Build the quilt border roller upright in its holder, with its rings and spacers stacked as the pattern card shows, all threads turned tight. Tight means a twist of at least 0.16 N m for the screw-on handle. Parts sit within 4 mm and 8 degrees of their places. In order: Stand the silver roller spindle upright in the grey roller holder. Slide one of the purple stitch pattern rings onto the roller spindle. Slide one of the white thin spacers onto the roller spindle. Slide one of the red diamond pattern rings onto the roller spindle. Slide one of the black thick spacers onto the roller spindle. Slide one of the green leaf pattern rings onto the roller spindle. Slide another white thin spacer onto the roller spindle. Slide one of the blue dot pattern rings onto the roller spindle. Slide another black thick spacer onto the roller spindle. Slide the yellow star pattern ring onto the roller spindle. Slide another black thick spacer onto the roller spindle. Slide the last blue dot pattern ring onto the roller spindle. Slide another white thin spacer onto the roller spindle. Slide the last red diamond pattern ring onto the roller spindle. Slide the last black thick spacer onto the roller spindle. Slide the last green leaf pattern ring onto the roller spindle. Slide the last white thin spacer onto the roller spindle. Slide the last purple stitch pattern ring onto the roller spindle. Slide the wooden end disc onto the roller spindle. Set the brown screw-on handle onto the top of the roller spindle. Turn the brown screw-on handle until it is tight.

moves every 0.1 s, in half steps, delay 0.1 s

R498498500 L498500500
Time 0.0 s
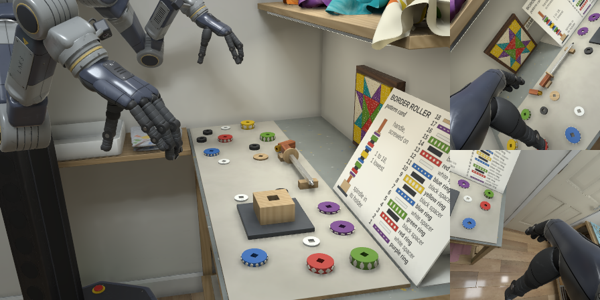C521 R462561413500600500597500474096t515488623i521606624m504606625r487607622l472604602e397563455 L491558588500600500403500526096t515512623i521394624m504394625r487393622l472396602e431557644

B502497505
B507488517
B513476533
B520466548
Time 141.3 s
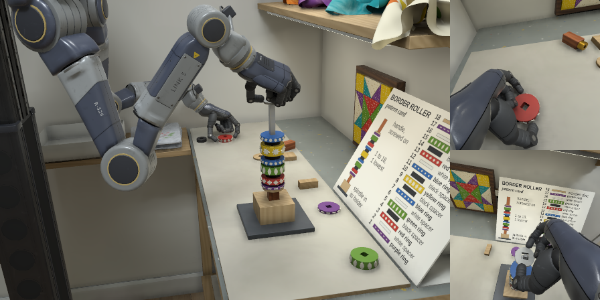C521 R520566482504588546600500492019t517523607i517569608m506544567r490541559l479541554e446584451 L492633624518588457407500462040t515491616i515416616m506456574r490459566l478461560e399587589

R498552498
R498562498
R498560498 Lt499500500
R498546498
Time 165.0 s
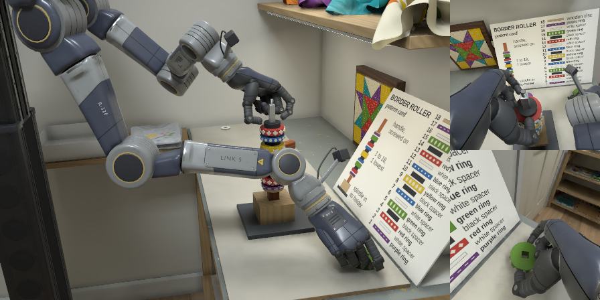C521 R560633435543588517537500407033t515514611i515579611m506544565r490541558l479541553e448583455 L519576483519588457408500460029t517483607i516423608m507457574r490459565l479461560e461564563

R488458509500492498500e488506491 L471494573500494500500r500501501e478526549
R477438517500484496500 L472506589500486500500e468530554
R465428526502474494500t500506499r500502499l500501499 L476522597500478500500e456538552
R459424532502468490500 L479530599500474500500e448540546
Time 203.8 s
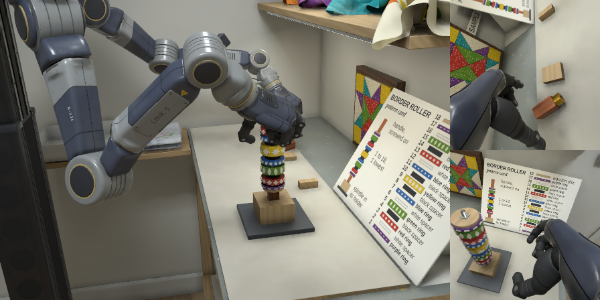C521 R516574450498588547600500504038t515510614i515583615m506543574r490540566l478539559e436583435 L543618595517598512443500582070t515512623i515399625m507457574r490460566l479461560e446558611

L500514500t500490501i500510500
L500518500t500487501i500510500
L500518500t500487501i500507499
L498518502500500498500i500509499
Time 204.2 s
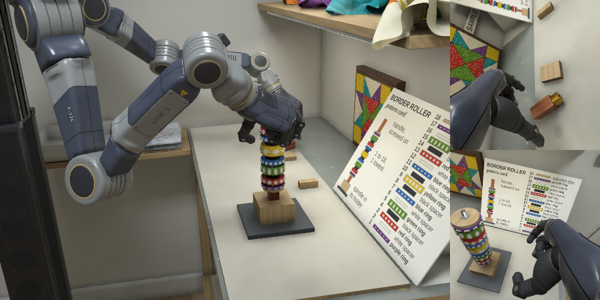C521 R516574450498588547600500504038t515510614i515583615m506543574r490540566l478539559e436583435 L544621595517598512443500582056t515504625i515409626m507457574r490460566l479461560e447558610

L498518500t500494499i500511500
L498522500t500491500i500510500
L498526500t500490500
L498526500t500495500i500501500
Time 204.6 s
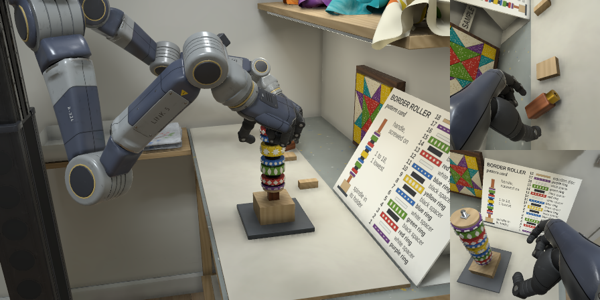C521 R516574450498588547600500504038t515510614i515583615m506543574r490540566l478539559e436583435 L544626595517598512443500582037t515491625i515421625m507457574r490460566l479461560e448560607

L500524500i500506500m500500499l500500499
Li500501500m500499500
L498502500t500497500
Lt500496500m500500501
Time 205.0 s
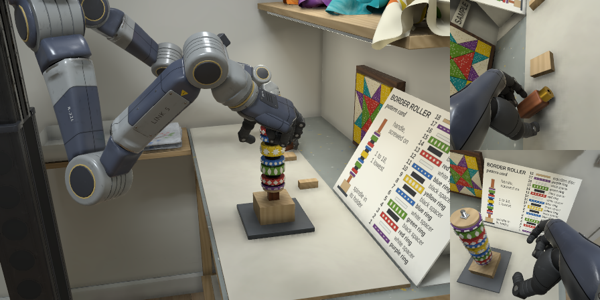C521 R516575450498588547600500504038t515510614i515583615m506543574r490540566l478539559e436583435 L544630595517598512443500582032t515488625i515424626m507456574r490460566l479461559e449560605

Li500503500m499500500
R498498500502498500500 Lt500496500i500505500l500500501
R508496506506492498500 Lt500495500i500505500
R518494509510486498500 Lt500495500i500505500
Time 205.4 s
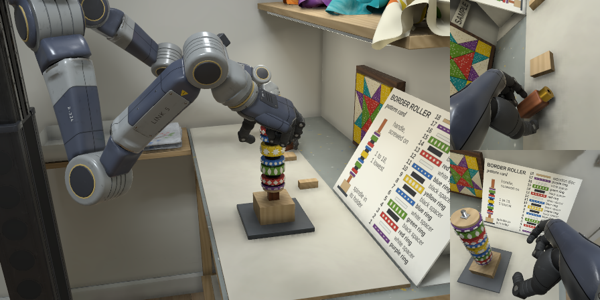C521 R516574450497588548600500505038t515510614i515583615m506543574r490540566l478539559e437582435 L544630595517598512443500582027t515483625i515426626m506456574r490460566l479461560e449560606

R527492515514478495500 Lt500495500i500505500
R533490519518474493500 Lt500495500i500506500
R537490520520472497500 Lt500495500i500506500
R539490520518470503500 Lt500494500i500506500
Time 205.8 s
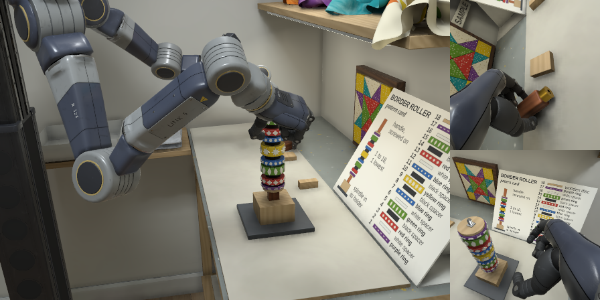C521 R523572454491582556597495522038t515510614i515583615m506543574r490540566l478539559e444578431 L544630595517598512443500582018t515477625i515432626m506456574r490460566l478461560e449560606

R539490520516472509500 Lt500494500i500506500
R535490518515474515500 Lt500497500i500506500
R527492515513480513500 Lt500489497i501511497m501500499r500500499l500500499
R521492511510486508500 L496496500t501479493i503520492m501500497r500500497l501500497
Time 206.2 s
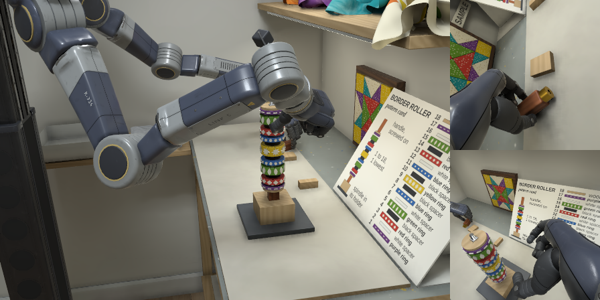C521 R531570458472573562591500542038t515510614i515583615m506543574r490540566l478539559e456569428 L544630595517598512443500582013t515474625i515436626m506456574r490460566l478461560e449560606

R510494508 L496480498t503470488i505528487
R500496504502498500500 L496460494502502498500t503471489i505527488m500500497r500500497l501499497e491492518
L489444474505504488500t503470489i505528488m500500497r500500497l501499497e469502531
L482436451507506480500m500500497e449518528
